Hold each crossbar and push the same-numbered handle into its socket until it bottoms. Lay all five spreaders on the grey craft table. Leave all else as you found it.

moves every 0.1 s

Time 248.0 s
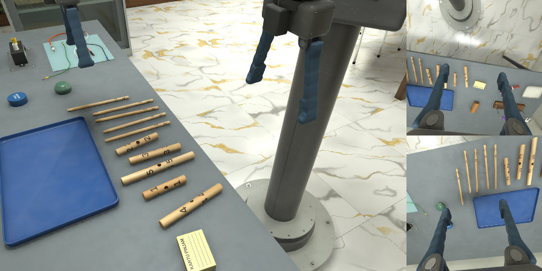C540 R424584419500600500549500413124e498481409 L531575358500600500549500413124e613518342

R500500500500500500460 L500500500500500500460
R504505498500500500460 L495504503500499502460
R511512495500500500460 L488511508499499504460
R520523491 L477522516498498508500
R528532487500501500500 L468531523497496511500
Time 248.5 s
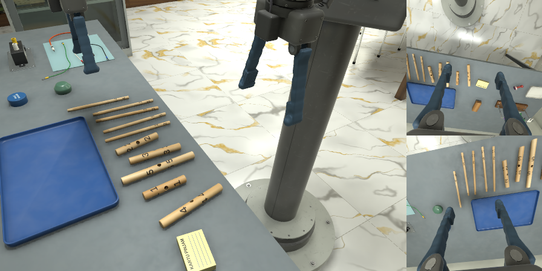C540 R427587418500600500549500413106e500483407 L528578360496600499550501414113e611522343

R535540484500501500460e520518483 L460537527497495514460
R539545482500501500460e523520482 L456540530496495515460
R540547482500501500460e524522483 L454542531496495516460
R541547482500501500475e524525483 L454542533495495517460
R539544483 L454542532495495517473
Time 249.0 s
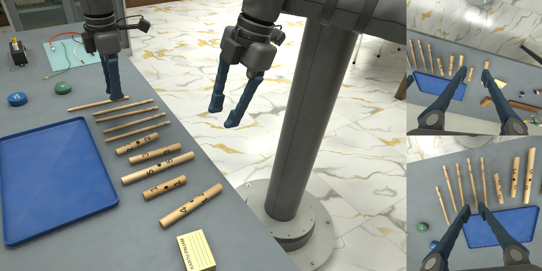C540 R445608409500600500547500412019e510492399 L507597374474596491557508418034e603539347

R536541484 L454542532495495517500e480549524
R529533487 L456541530495495516500
R522525490500501499500 L459538528495495515500
R514515494 L466531523495496513500
L474523518496497510500
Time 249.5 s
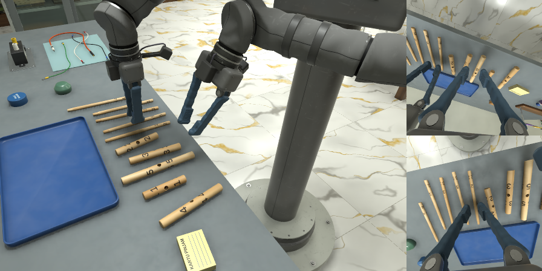C540 R456620405500600500546500411019e518501395 L489613386456588482560514421028e593557358

L484514511497498507500
hold
L498503501
hold
hold
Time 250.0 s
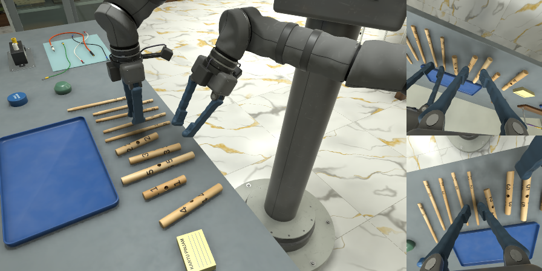C540 R456621405501600500547500411019e518501395 L487616388452586480560515422028e592561362

R500502500 L500500500
R500511500
R501520500
R501526500500500501500e493516498
R501526500e493516498
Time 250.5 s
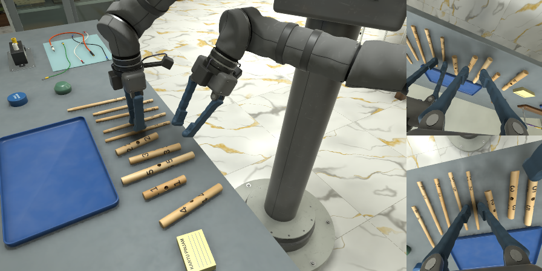C540 R457627405500600500547500412019e517505394 L487616388452586480560515422028e592561362

R500521500e494513499
R500516500e496511499
R500509500e498507499
Re499503500
hold
R500503500500500500491
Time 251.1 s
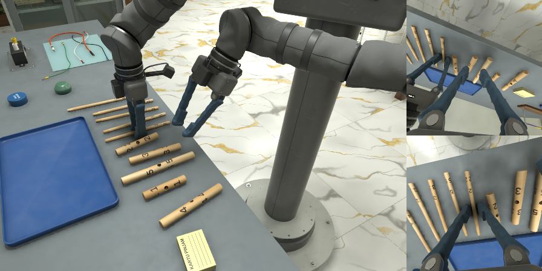C540 R457632405500600500547500412019e515509394 L487616388452586480560515422028e592561362

R500503500500500500491
R500503500500500500491
R500502500500500500493
R500502500500500500490
hold
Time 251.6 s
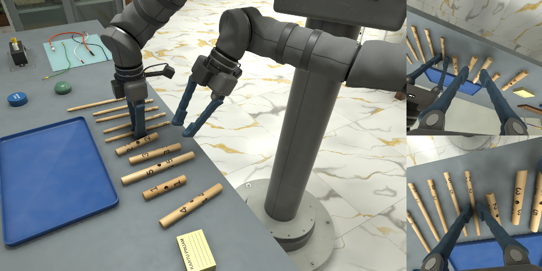C540 R457632405500600500547500412010e515509394 L487616388452586480560515422028e592561362

hold
hold
hold
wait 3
R500490501
R499478501500501499500
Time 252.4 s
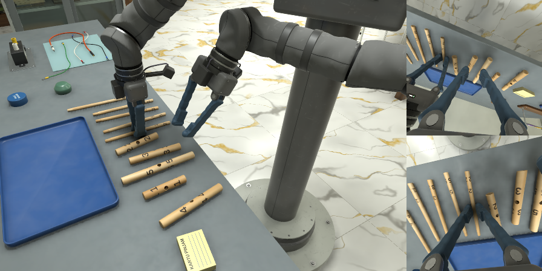C540 R457632405500600500547500412008e515508394 L487616388452586480560515422028e592561362

R493466501501506495500
R487463501503513490500 L499500501
R479467502505520486500 L492501504
R475474504506524483500 L483503508
R472478504505526481500e448510515 L473504514
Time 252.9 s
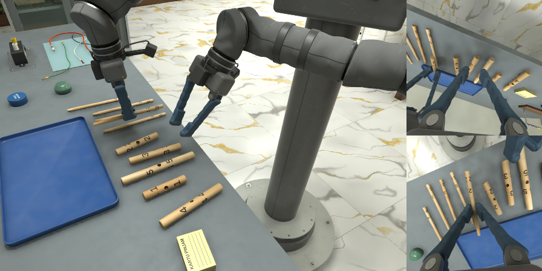C540 R451618405514599503528499404008e507503397 L484616389452586480560515422028e590561363

R472480504503526480500e447518517 L465506518
R474481504501525481500e451520518 L462506520
R477483503500522483500e456520518 L464506519
R481487501500518487500e466518516 L472504515500501501500
R487490500500513491500e475512513 L480503511
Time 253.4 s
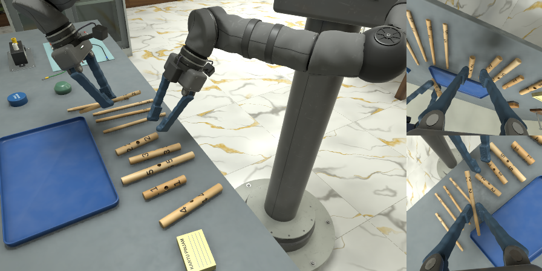C540 R440610407539592498495500400008e487511404 L471619396453586480561515422028e577560375

R493495500499507495500e486506508 L489501506
R497497500499503498500
hold
L500500499
hold
L500502499
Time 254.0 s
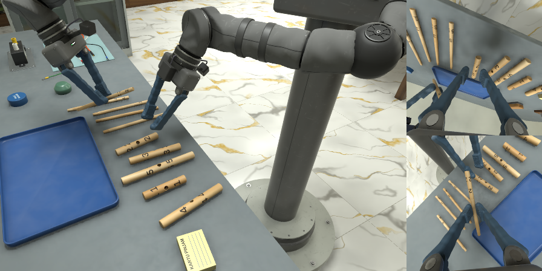C540 R438608407544590494486500401008e483512406 L467619398452585481560516421028e575560378

L500510499
L500519500
L500525500
L500526501500499500500
L500522500
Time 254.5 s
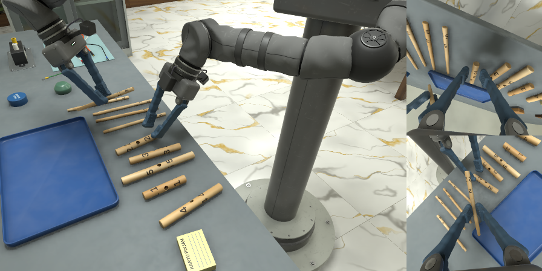C540 R438608407544590494486500401008e483512406 L466625398452585480560516421028e575564380

L500516501
L500509500
hold
L500503500501500500472
hold
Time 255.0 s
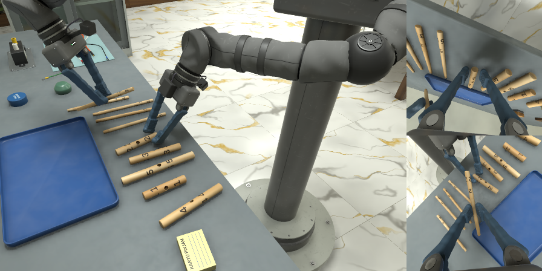C540 R438608407544590494486500401008e483512406 L467630398452585480560515422028e575565381

hold
hold
hold
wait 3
R505499494499504497500
R512498487499509493500e500506499
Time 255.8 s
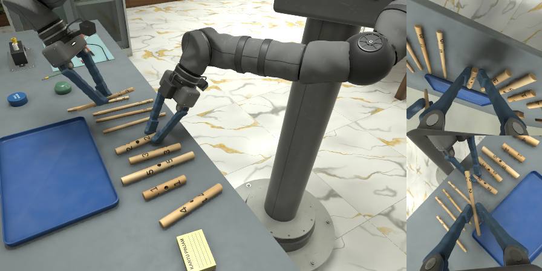C540 R439608406545589492484499401008e483512406 L467630398452586480561516422016e576565381

R520497479497515489500e502510498
R526496473496519486500e504513495
R530495468494523484500e506513495
R532494465492525483500e509513493
R532494464491525483500e511512492
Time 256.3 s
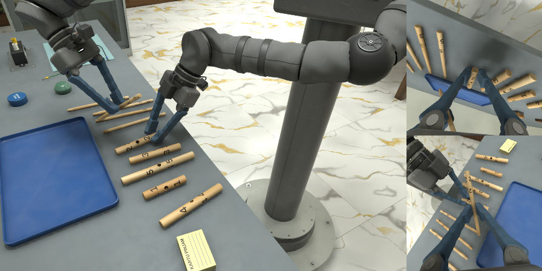C540 R449606395556578473458499409008e486517404 L467630398452586480561516422016e576566381

R532493464490525483500e512508492
R531493464488525484500
R530494466488525485500
R527498472488522487500
R523502480490518490500
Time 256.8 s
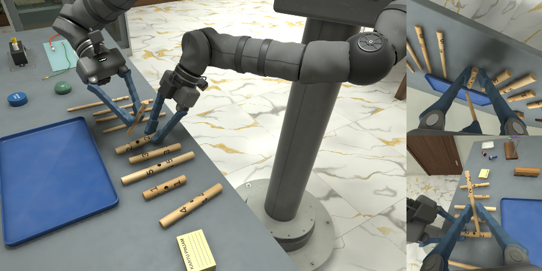C540 R464604379555556438425500433008e493519400 L467630398452586480560516422016e575566381

R516508493493511494500
R509511504
R503509507
hold
R500502501
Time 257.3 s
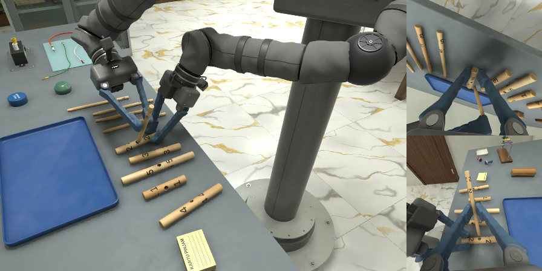C540 R467607379553551432421500439008e493522400 L467630398452586480560516422016e576566381

hold
hold
R497499503498501498500
R495498506495502495500
R492497509492502493500
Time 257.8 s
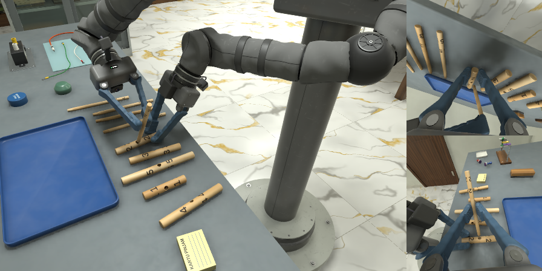C540 R466607380553547430420501440008e491522401 L467630398452586480560516422016e576566381

R492497509490502493500
R492497509491502493500
R494498507493502494500
R496499505
R498499502498501499500
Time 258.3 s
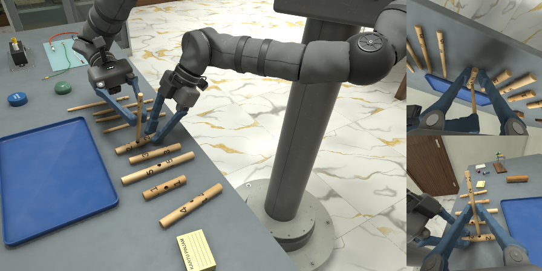C540 R464606383555534424419501442008e478522409 L467630398452586480561516422016e576566381

hold
hold
hold
R500502500
R500504500
R499507500501500500500
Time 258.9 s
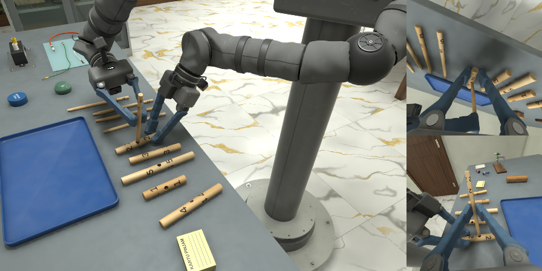C540 R464607384555534423418501442008e478522409 L467630398452586480561516422016e576566381

R498508501
hold
hold
R500502501500500501500
hold
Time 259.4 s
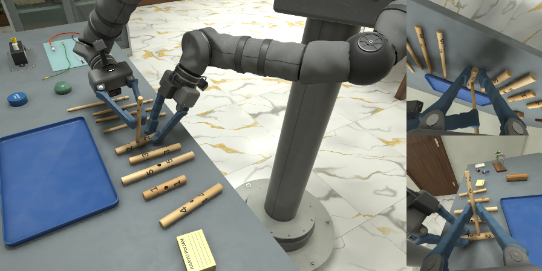C540 R463608384554535424418501442008e478524409 L467630398452586480560516422016e576566381

hold
R499503502
R499505503
R498507504
R498507504
R498508504
